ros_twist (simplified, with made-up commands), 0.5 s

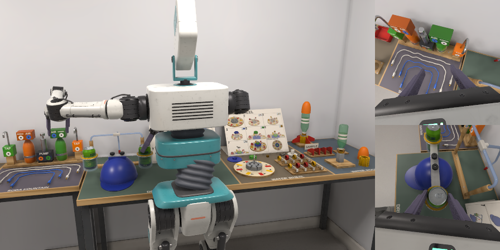R 362 166 162, 16 49 -86, 95 -31 0, 66. L 548 627 236, 39 17 -91, 40 -92 0, 84. Base. Camera -1192 276 693, 94 -21 -26, -22 -97 -1

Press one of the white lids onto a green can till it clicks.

right_twist: {linear: {x: 0.001, y: -0.001, z: 0.042}, angular: {x: 0.00, y: 0.00, z: 0.00}}
right_gripper: {position: 0.084}
left_twist: {linear: {x: 0.000, y: 0.000, z: 0.000}, angular: {x: 0.00, y: 0.00, z: 0.00}}
left_gripper: {position: 0.084}
cmd_vel: {linear: {x: 0.000, y: 0.000}, angular: {z: 0.000}}
